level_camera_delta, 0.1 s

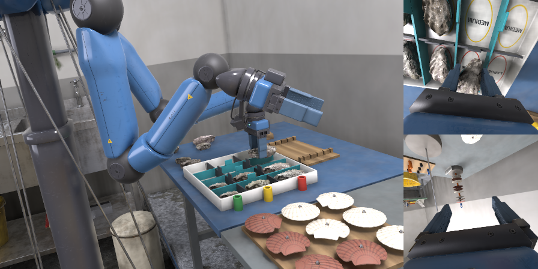R 201 175 710, 86 43 -29, 32 0 95, 94. L 148 434 1251, 0 100 0, -36 0 93, 47. Base. Camera 501, -3 26 96, 99 13 0

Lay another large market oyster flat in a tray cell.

R500500500 L499508500500500500496 B500500500
